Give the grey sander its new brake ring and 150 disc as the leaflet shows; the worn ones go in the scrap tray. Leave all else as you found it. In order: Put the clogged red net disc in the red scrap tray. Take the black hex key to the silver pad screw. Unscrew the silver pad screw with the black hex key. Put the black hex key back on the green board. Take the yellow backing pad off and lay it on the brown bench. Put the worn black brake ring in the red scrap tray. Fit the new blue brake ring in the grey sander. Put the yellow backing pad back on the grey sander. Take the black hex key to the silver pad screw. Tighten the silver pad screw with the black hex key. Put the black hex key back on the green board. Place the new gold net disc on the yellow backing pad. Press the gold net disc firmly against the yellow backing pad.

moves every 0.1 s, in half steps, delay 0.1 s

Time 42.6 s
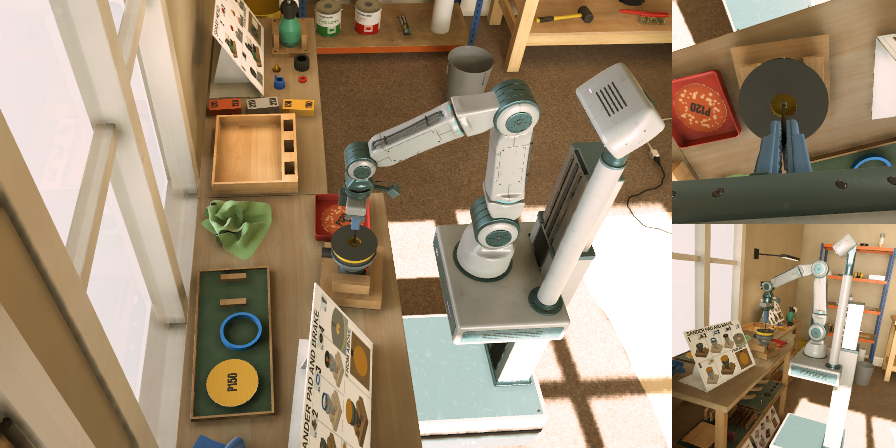C550 R521825518500600500487500401004e603731525

R500504500500500500536
hold
hold
hold
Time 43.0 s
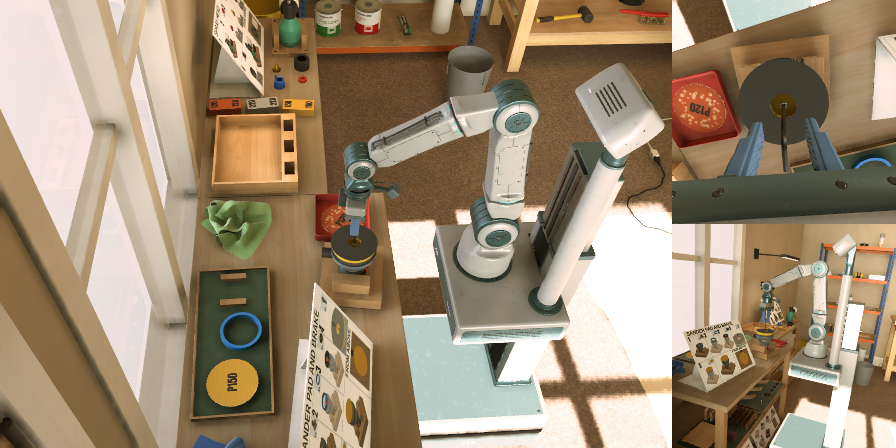C550 R521825518500600500488500401040e603731525

R500500500500506500540
R500500500500542500540
R500500500500584500540
R500500500500606502500
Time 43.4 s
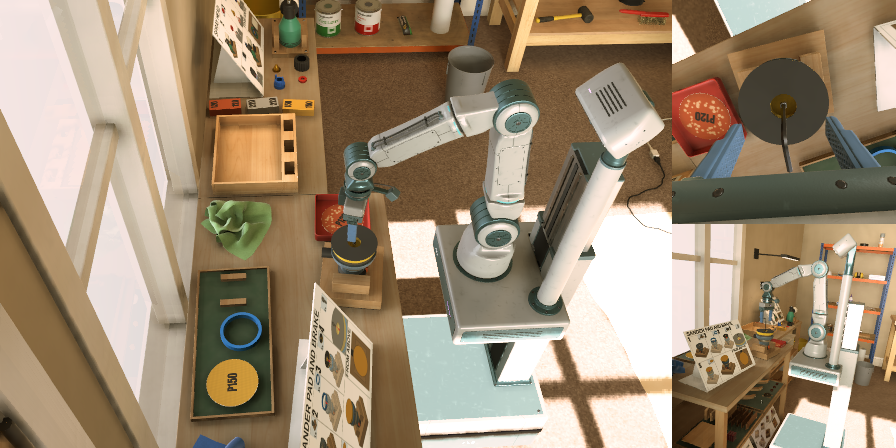C550 R521825518500600500469500405095e602731525

R500500500500610502500
R500500500500612500500
R500500500500612500500
R500500500500612500500
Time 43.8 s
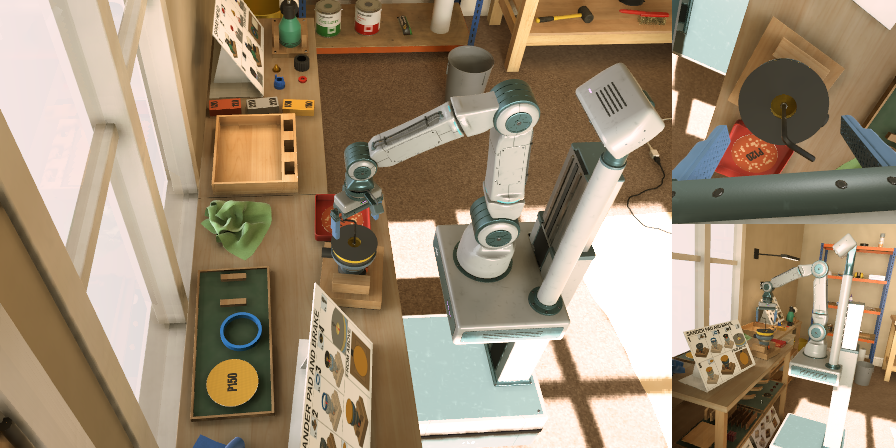C550 R521825518500600500411500454110e603731525

R500500500500604500500
R500500500500568500500
R500500500500528500500
hold
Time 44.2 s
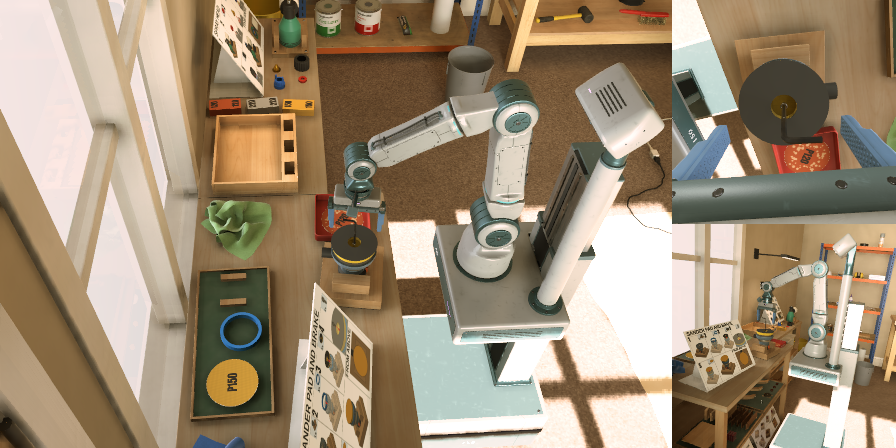C550 R521825518500600500401500512110e602731525

hold
R498498500
R496496500500506498500
R498498500500544498500
R500500502500584498460
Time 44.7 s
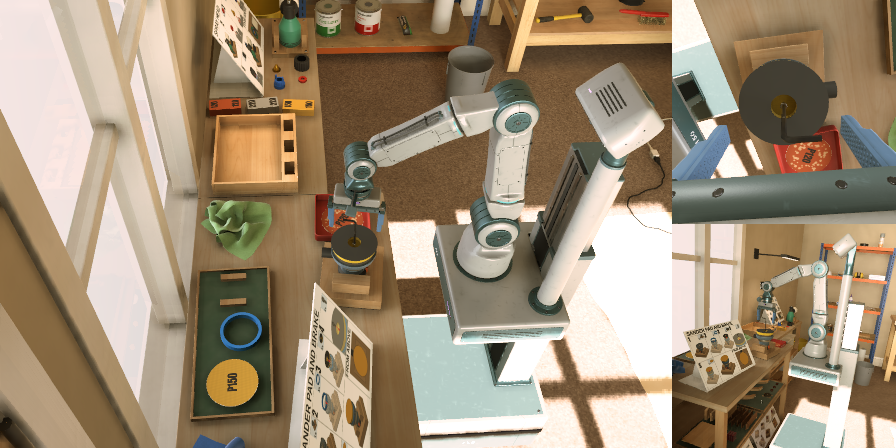C550 R521825518501600500401501513110e602731525

R500500502500606500500
R500500500502610500460
R500500498502612500470
R500500500502612500471
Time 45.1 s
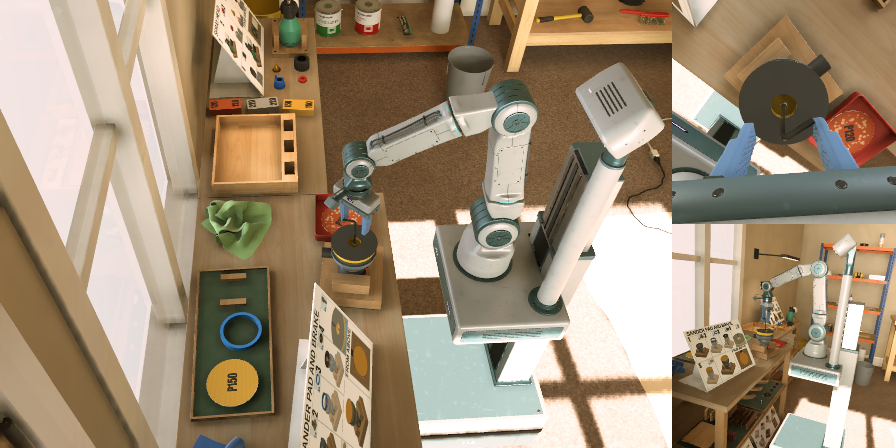C550 R521825518501600500430501571055e602731525

R500500500500612500500
R500500500500604500500
R500500500500568500500
R500500500500528500500
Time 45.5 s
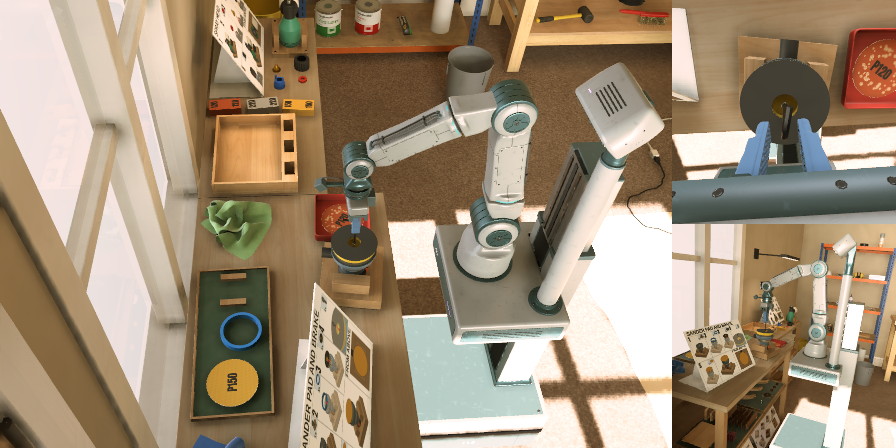C550 R521825518501600500500501600026e602731525

hold
R500500500500500500474
hold
hold
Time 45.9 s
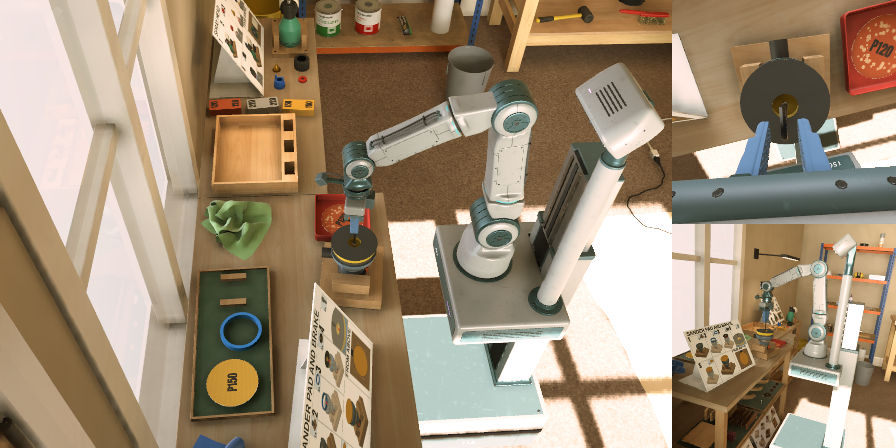C550 R521825518501600499512500599025e602731525

hold
hold
R502502500502500502500
R502502500502492502500
R502504500500456502500
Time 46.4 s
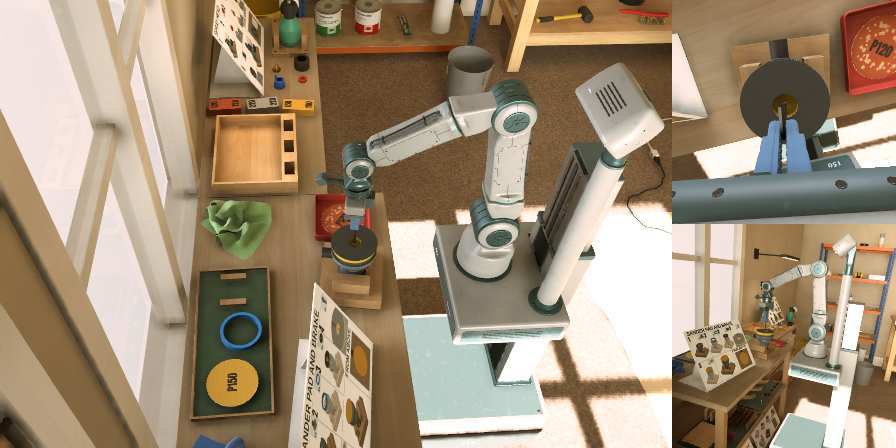C550 R521825518501600500512500599004e602731525

R500502500500416500500
R500504500500394498500
R500504500500388498500
R500504500500388500500
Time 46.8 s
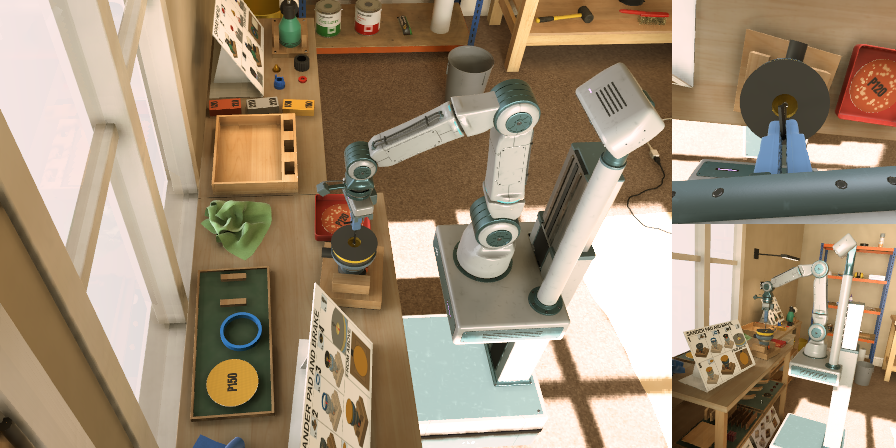C550 R521825518500600500465500594004e603731525

R500502500500388500500
R498502500500386500500
R498502500500386500500
R498502500500388500500
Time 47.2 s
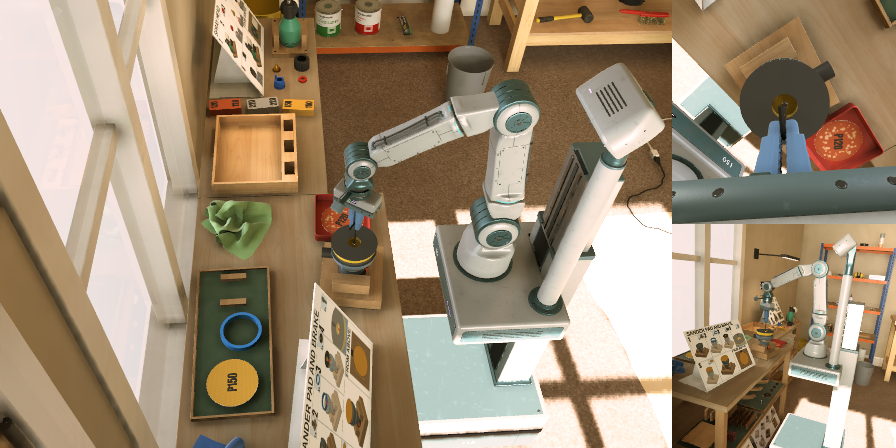C550 R521825518500600500409500541004e602731525

R500502500500388500500
R498502500500388500500
R498502500498388500500
R498502500498388500500
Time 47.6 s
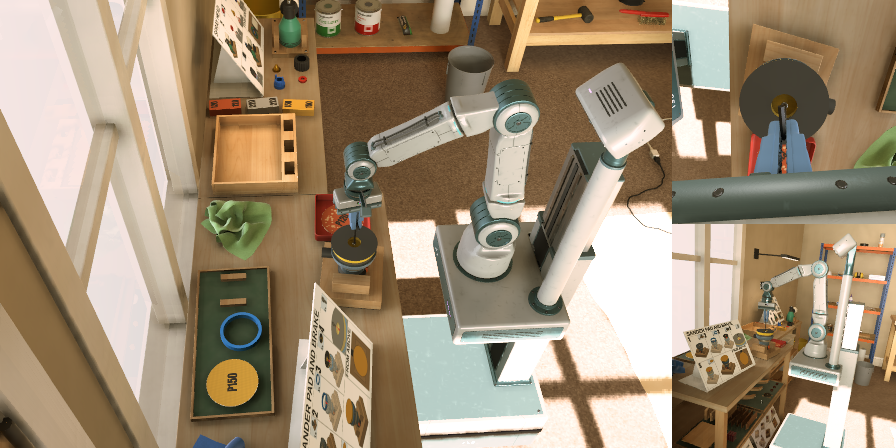C550 R522825518501600500406501465004e602731525

R498504500500386500500
R498504500500386502500
R498504500500394502500
R498504500498432500500
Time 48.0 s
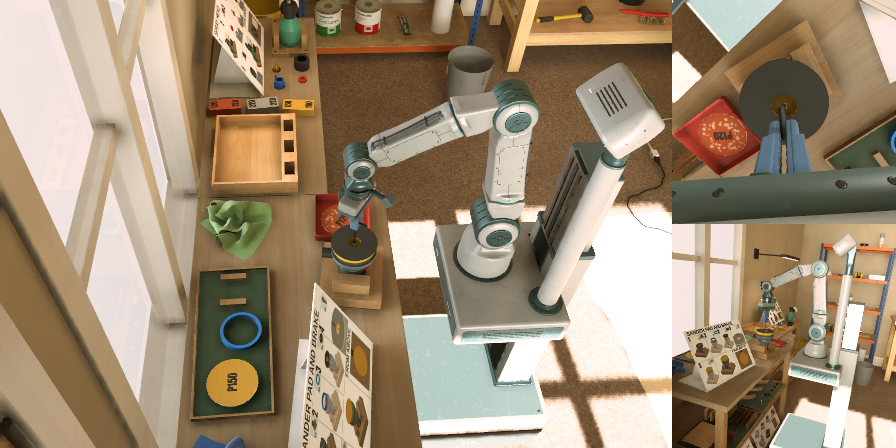C550 R522825518501600501459501409004e602731525

R498504500500472500500
hold
hold
R498504500498500502536
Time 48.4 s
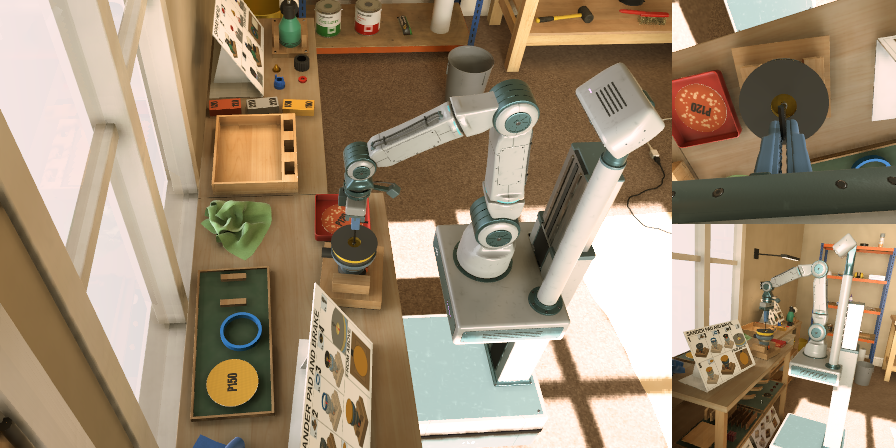C550 R522825518501600501488501401004e602731525

hold
hold
hold
R500498500500508500540
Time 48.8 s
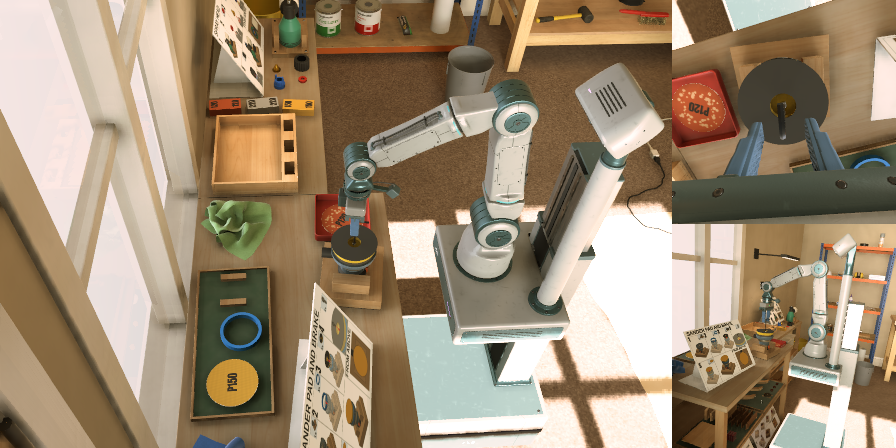C550 R521825518500600500488500401040e602731525

R500498500500544500540
R500500500500584500540
R500500500500606500500
R500500500502612500500
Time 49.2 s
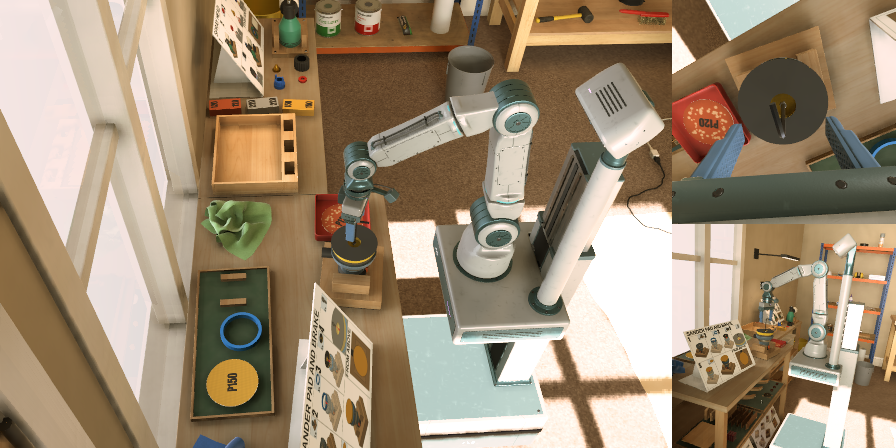C550 R521825518500600500460500408082e602731525

R500500500502612500500
R500500500500612502500
R500500500500612502500
R500500500500604500500
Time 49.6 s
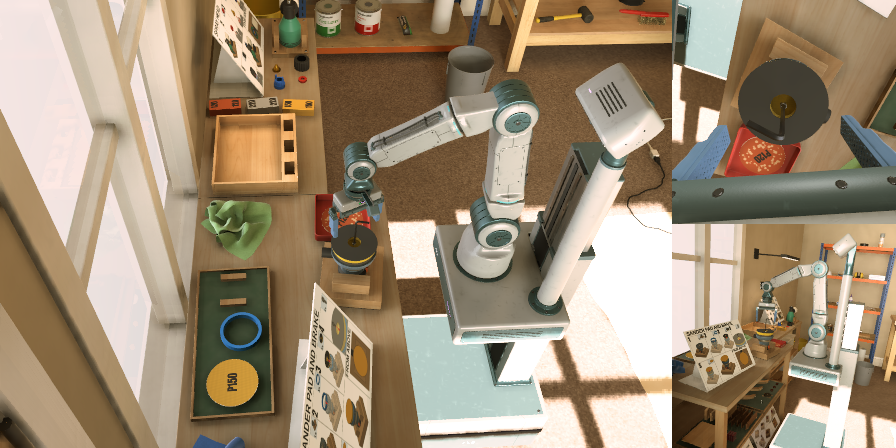C550 R521825518500600500407500463110e602731525

R500500500500568500500
hold
hold
hold
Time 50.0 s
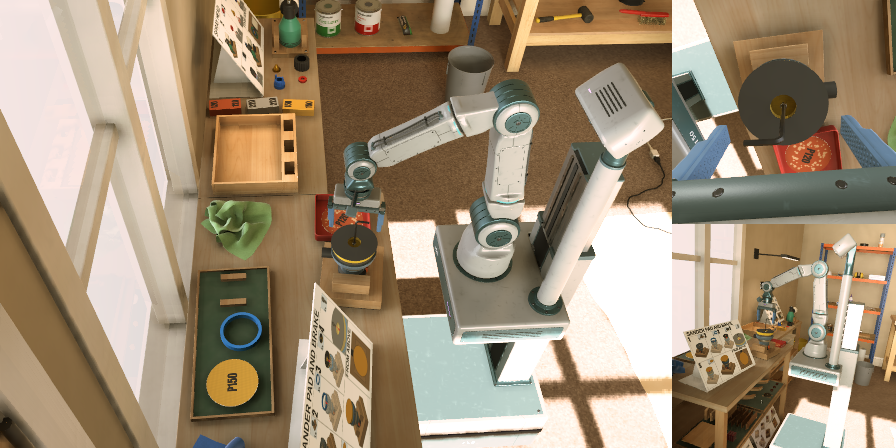C550 R521825518500600500401500512110e603731525

R502498500498500502500
R504496500498508504500
R502496502498544504500
R500498500498582500460
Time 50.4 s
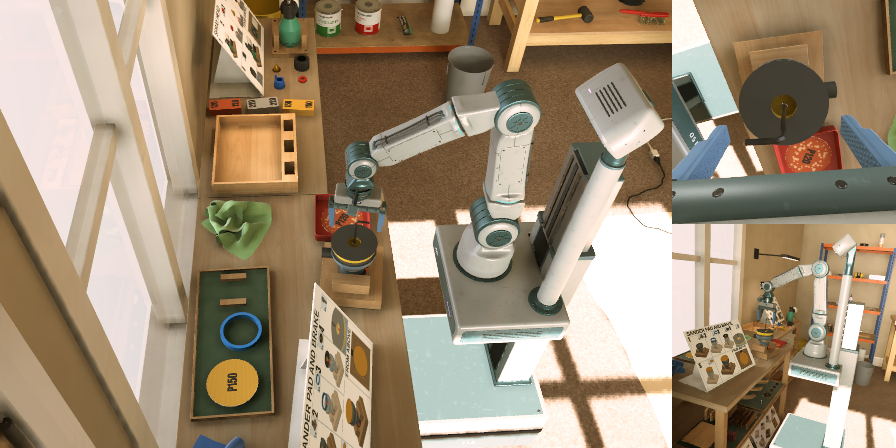C550 R522825518499600499401499514110e604731526

R500500500498606500500
R500500500498610500460
R500500500498612500463
R500500500498612498460
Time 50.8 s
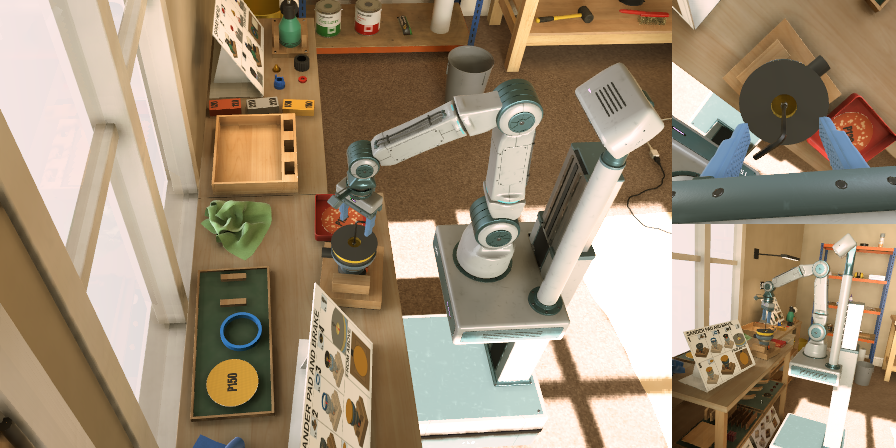C550 R522825518498600499430499571068e605731526

R500500500498612498486
R500500500498604500500
R500500500498568500500
R500500500498528500500
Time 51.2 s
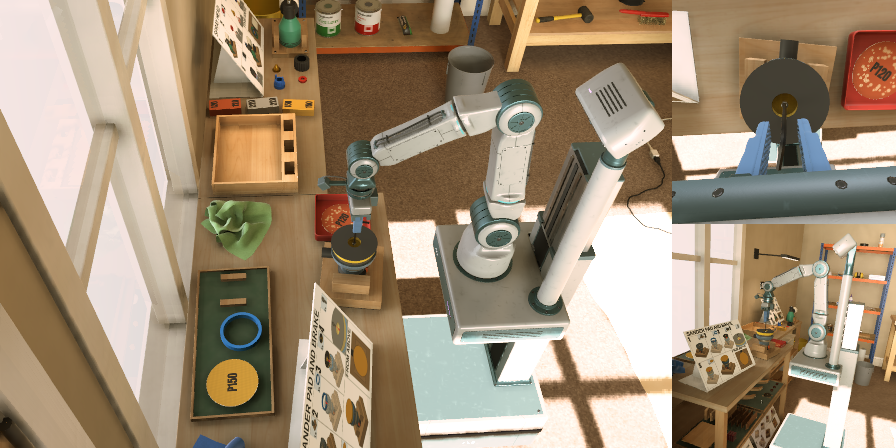C550 R522825518498600499500501600026e604731526

hold
R500500500500500500474
hold
hold
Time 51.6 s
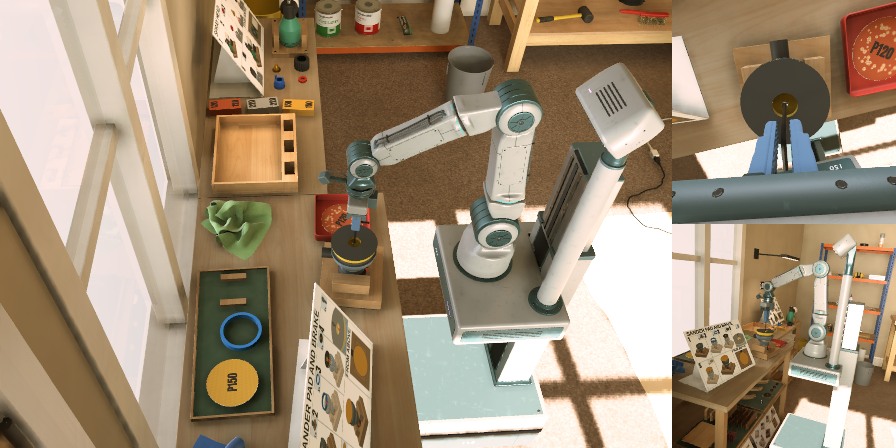C550 R522825519498600499512502599005e604731526

hold
hold
R498502498500500498500
R498504498502492496500
R498504498502456496500
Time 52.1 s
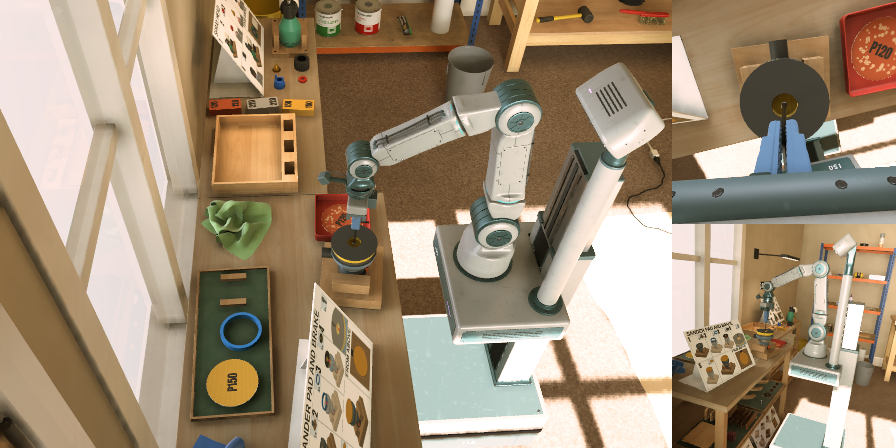C550 R522825518499600500512500599004e604731526

R498504498500416498500
R500504500498394500500
R500504500498388500500
R500504500498386500500
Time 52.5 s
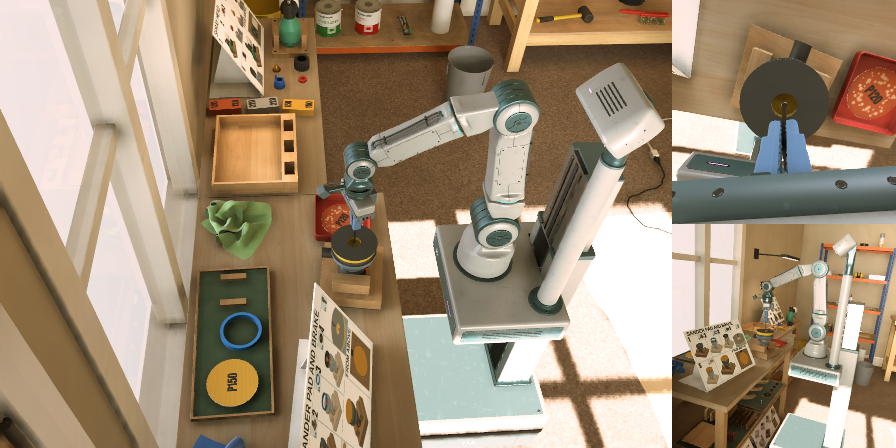C550 R521825518500600500456500590004e602731525

R498504500500386500500
R498504500500388500500
R500504498500388500500
R500504500498386500500
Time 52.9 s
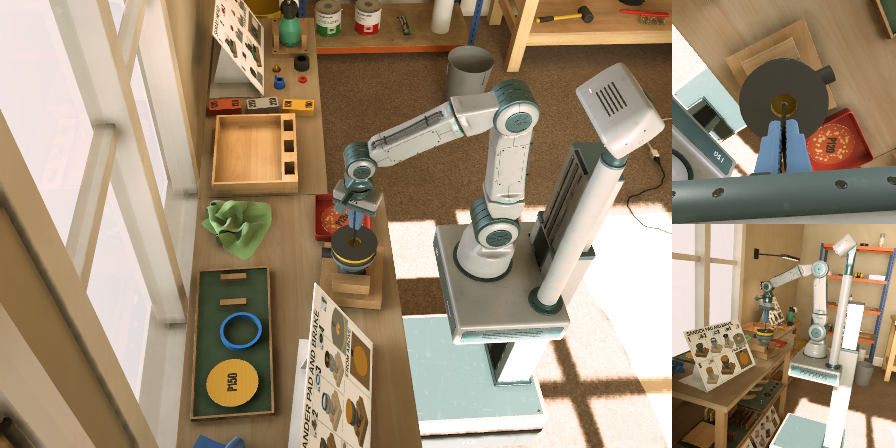C550 R521825518500600501409500542004e603731525

R500504500498386500500
R500504500498388500500
R500504498500388500500
R500504500500386500500
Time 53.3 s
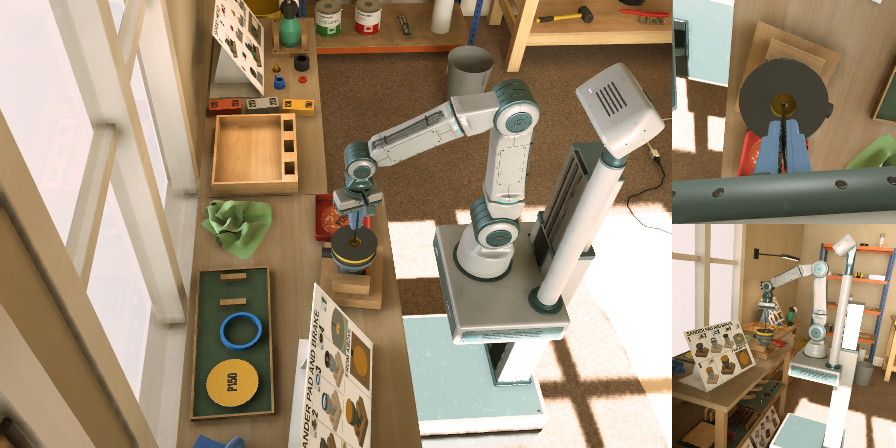C550 R521825518500600500410500456004e603731525

R500504500500386500500
R500504500498386498500
R498504500500394500500
R498504500500430500500
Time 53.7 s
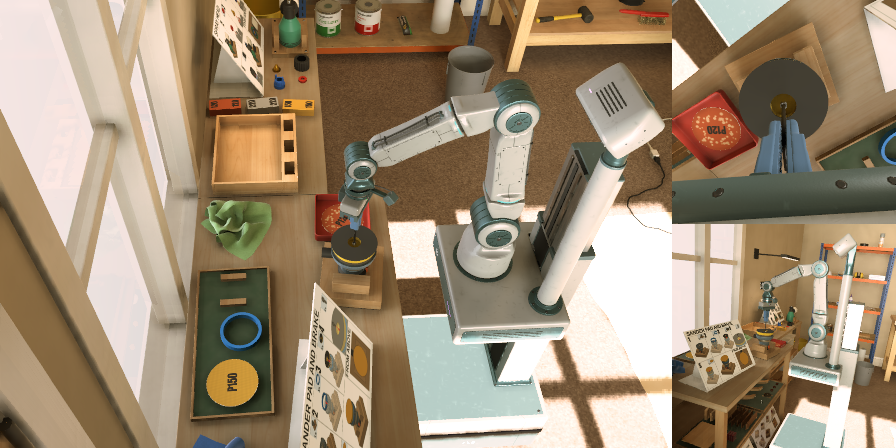C550 R521825518500600500467500405004e603731525

hold
hold
hold
R500504500498500500536
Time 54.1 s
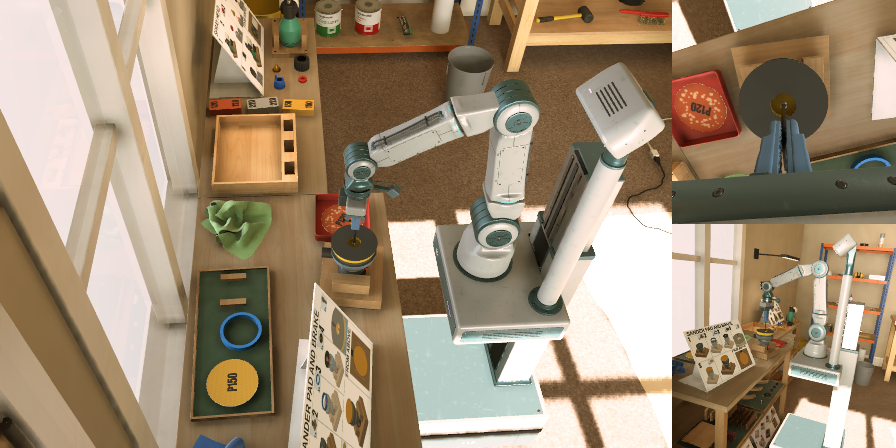C550 R521825518500600501488501401004e603731525

hold
hold
R500500502500500502500
R500500500500522502540
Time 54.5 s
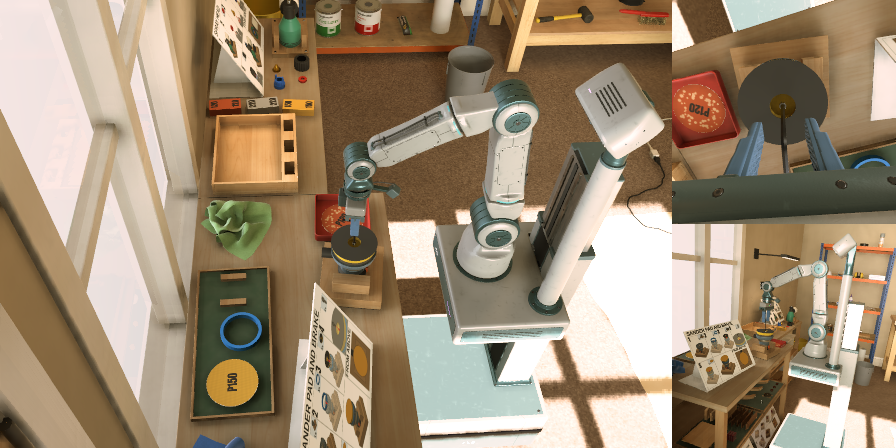C550 R521825518501600500488500401040e602731525

R500500500500564500540
R500500500500598500540
R498500500502610500500
R500500500502612500500
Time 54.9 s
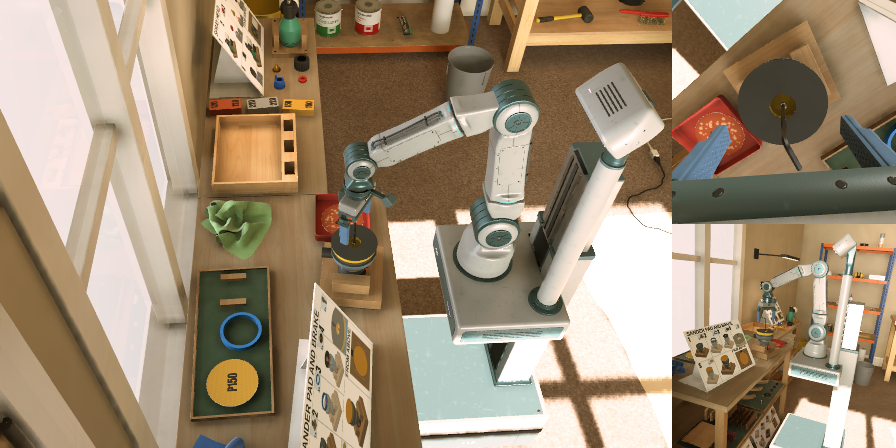C550 R521825518500600500444500417110e603731525

R500500500500612502500
R500500502500612502500
R500500500500612500500
R500500500500588500500
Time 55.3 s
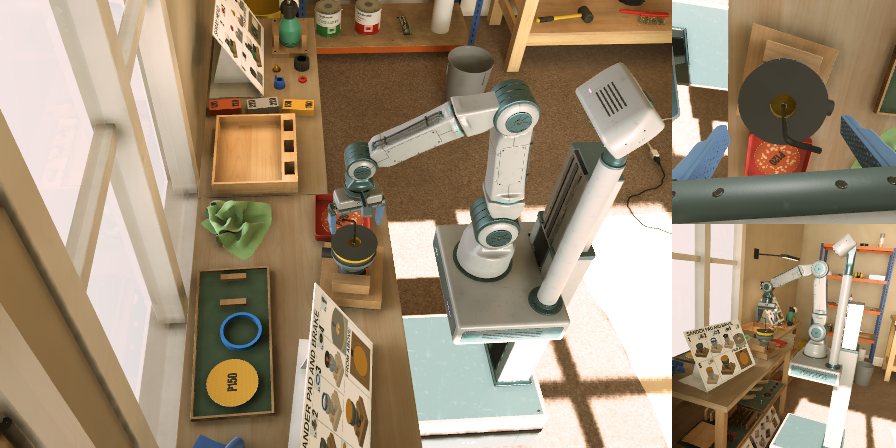C550 R521825518500600500402500482110e603731525

R500500500500546500500
hold
hold
R500500500500500500500
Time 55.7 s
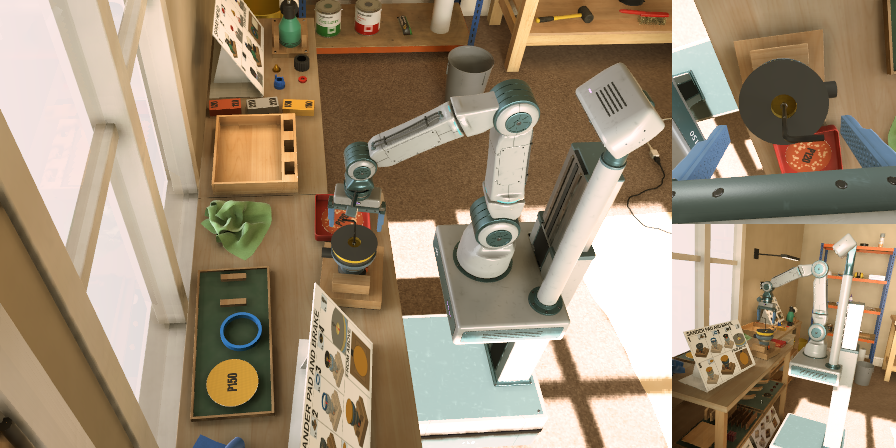C550 R521825518500600500401500512110e603731525

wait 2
R498498500500500496500
R496496500501506494500
R496498500502542496500
R498500500502584498460
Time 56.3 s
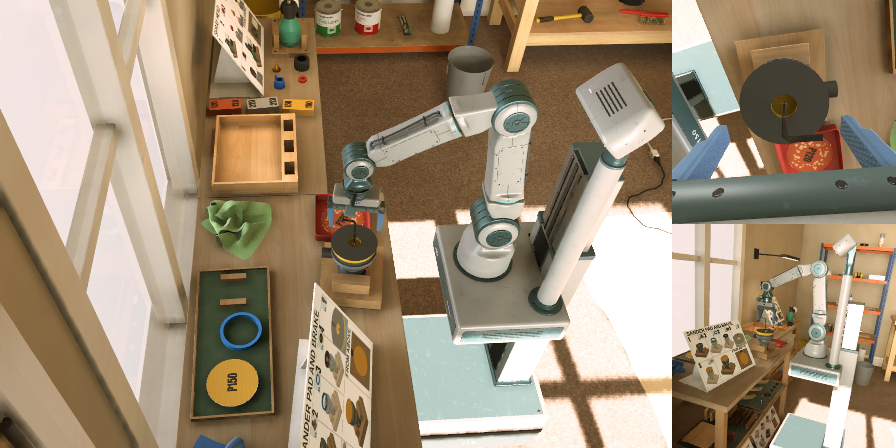C550 R521825518502600500401502514110e601731525

R502500500504608500500
R500500500504612500460
R500500500504610502470
R500498500504610502468
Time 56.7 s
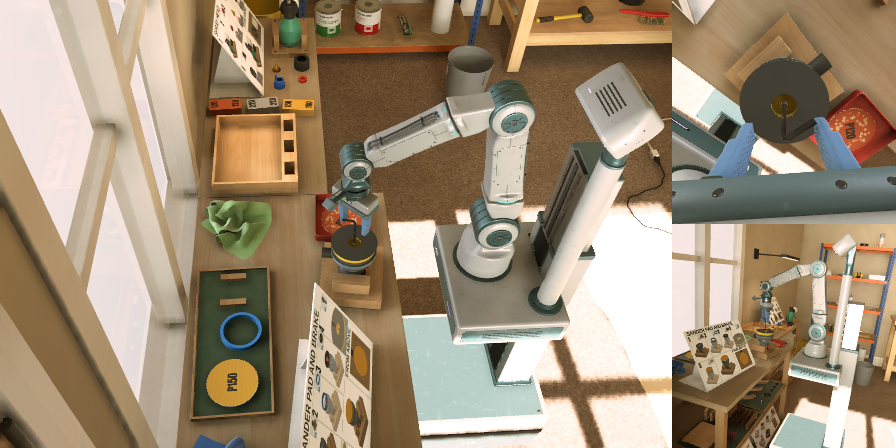C550 R521825518503600501430502572058e600731525

R500498500502612502500
R500500500502606500500
R500500500502568500500
R500500500502528500500
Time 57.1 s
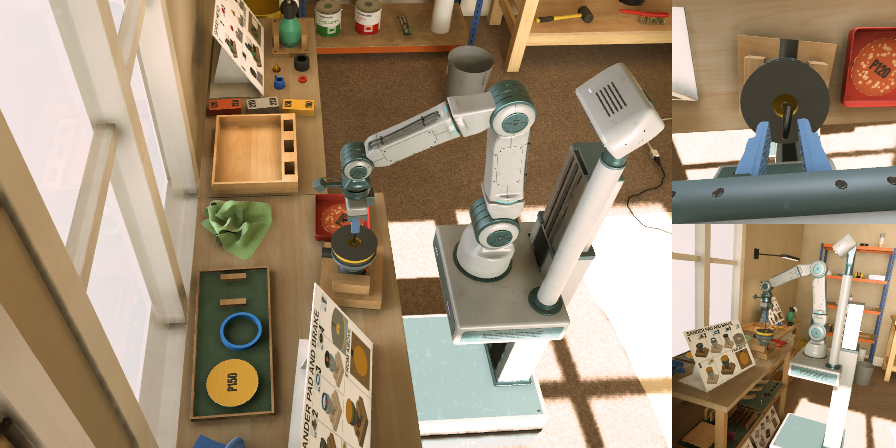C550 R521825518503600500500500600026e601731525

hold
R500500500500500500474
hold
hold
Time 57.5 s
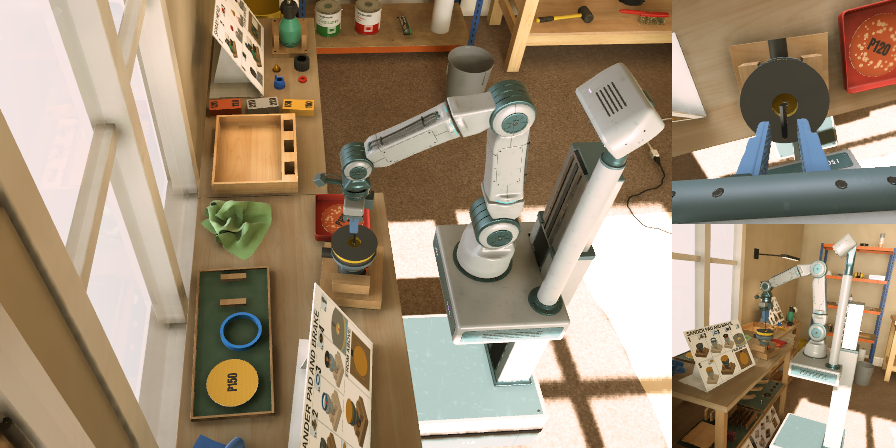C550 R521825518503600501512499599012e601731525

hold
hold
R504502500498500504500
R504504502497492506500
R504504500498456504500
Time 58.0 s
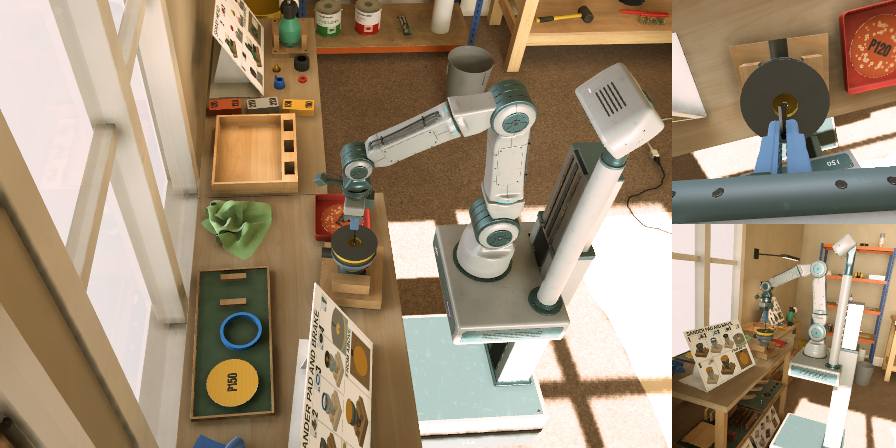C550 R521825518501600500512500599004e601731525

R502504500500416500500
R500504500500394500500
R500504500500388500500
R500504500500386500500
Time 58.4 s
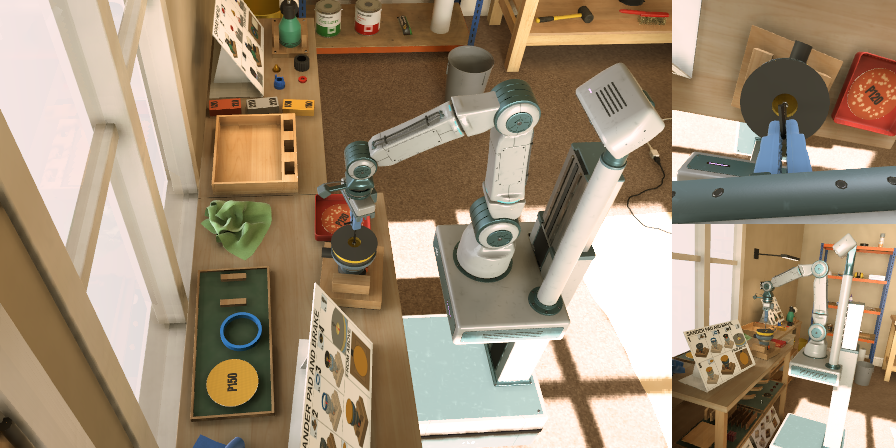C550 R522824518500600500456500590004e603731525

R500504500500386500500
R500504500500388500500
R498504500500388500500
R498504500500386500500
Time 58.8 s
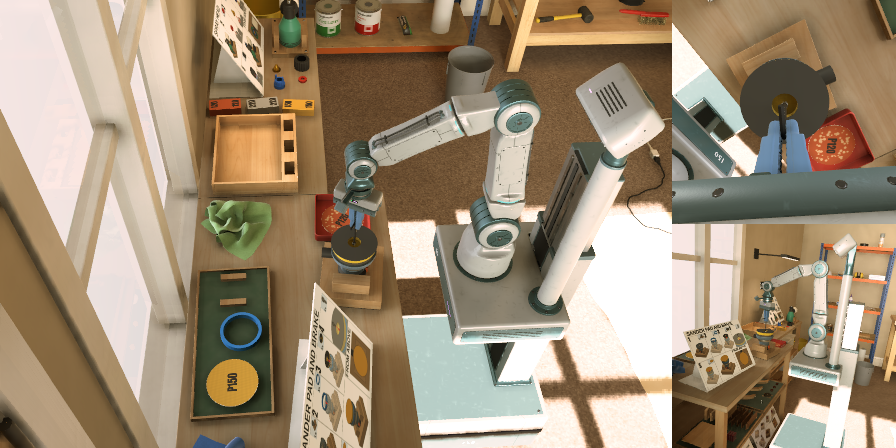C550 R522824518500600500406500533004e603731525

R498504500500386500500
R500504498500386500500
R500504498500388500500
R498504498500388500500
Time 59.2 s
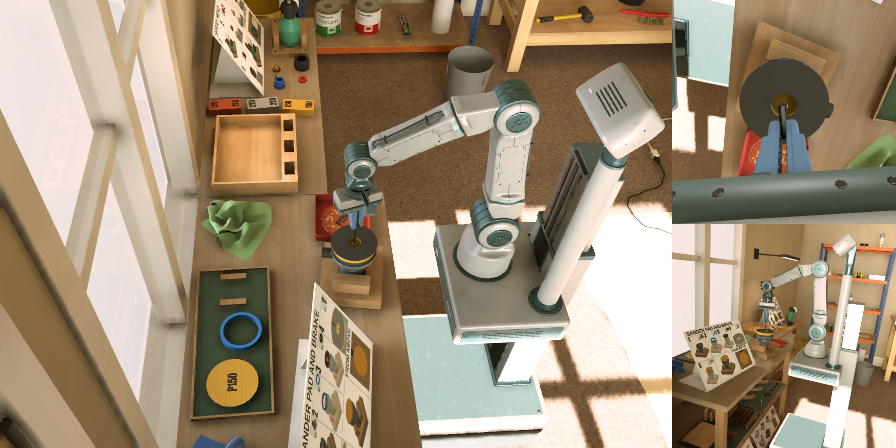C550 R522824518500600500410500456004e603731525

R498504500500386500500
R498504500498386500500
R500504500498394500500
R498504500500430500500
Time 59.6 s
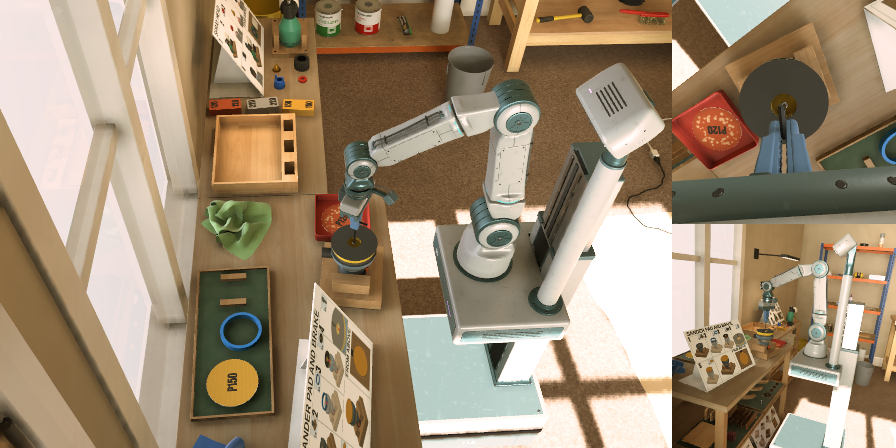C550 R522824518500600500467500406004e603731525

R498504498500470500500
hold
hold
R500504498500500502536
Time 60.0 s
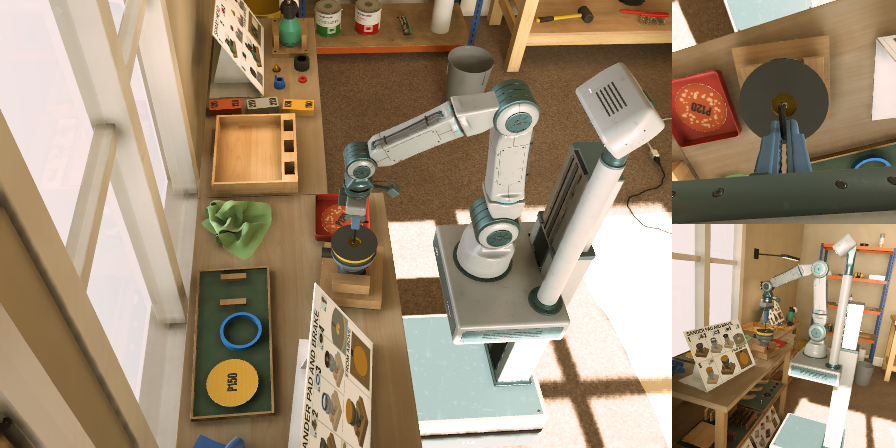C550 R522824518501600501488501401004e603731525

hold
hold
hold
R500500502498506500540
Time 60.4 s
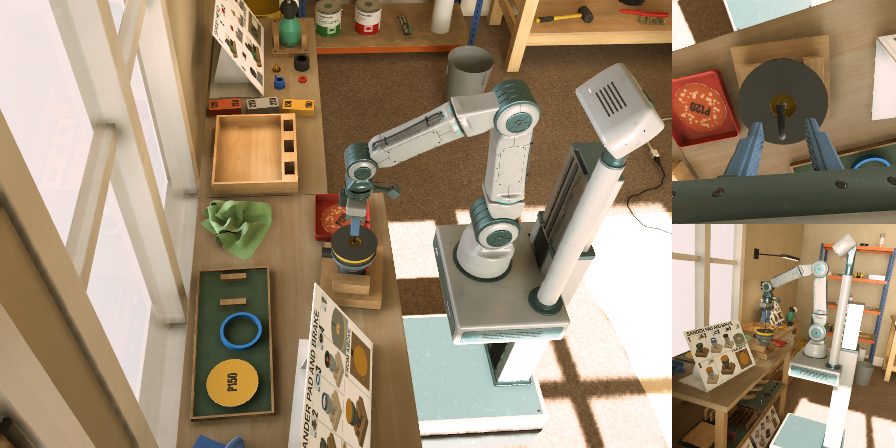C550 R522825518500600501488501401040e603731525

R498500502498544500540
R498500500500584500540
R500500500500606500500
R502500500500610500500
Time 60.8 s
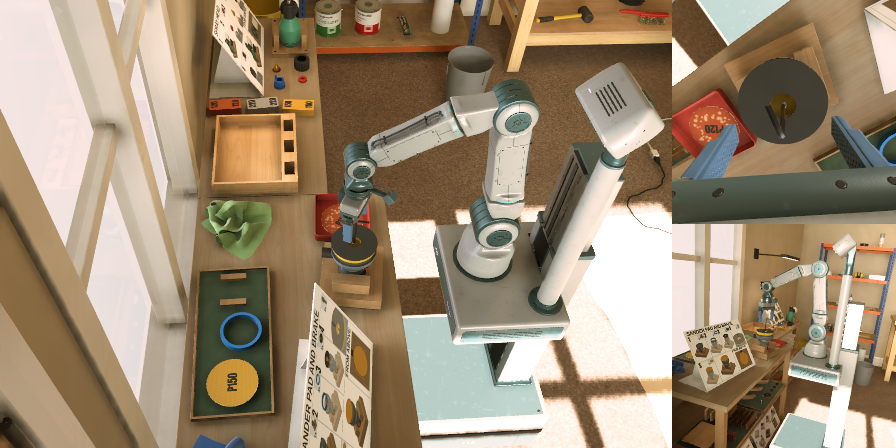C550 R521825518500600500452500412107e603731525

R500500500500612500500
R500500500502612500500
R500500500502612500500
R500500500500604502500
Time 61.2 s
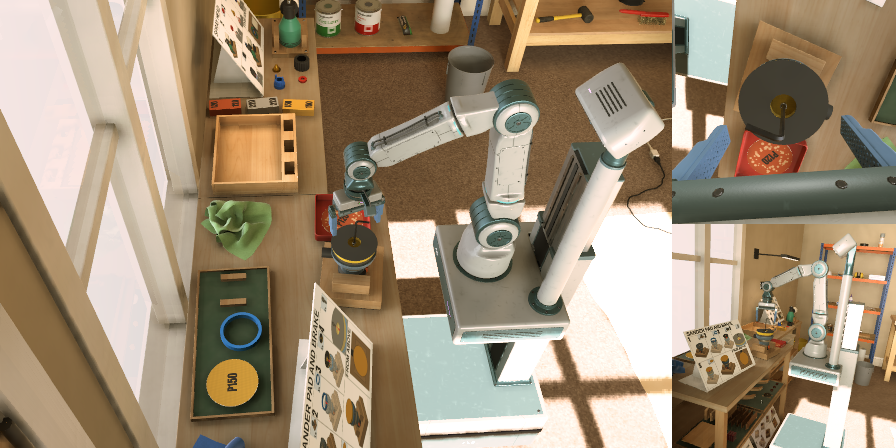C550 R521825518500600500404500472110e603731525

R500500500500568502500
R500500500500528500500
hold
hold
